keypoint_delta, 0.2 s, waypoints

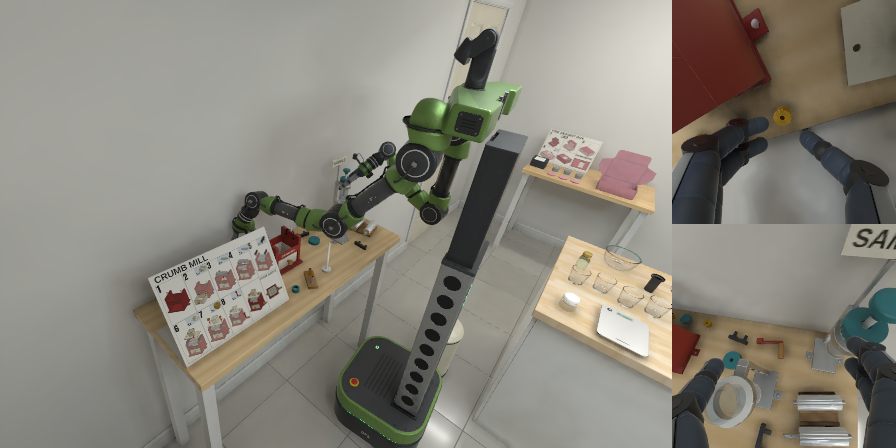R 131 709 1502, -59 76 26, 41 0 91, 121, tips 0 -70 145, 12 69 146, -12 69 147. L -282 909 1206, 9 98 17, -93 14 -33, 30, tips 0 24 146, 12 -23 147, -12 -23 147. Base. Camera 981, 6 53 84, 99 -11 0

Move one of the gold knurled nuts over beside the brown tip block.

R500500500502500503498500495t500499500i500501500m500501500 L502507502495500497504500499t500500500i500500500m500500500
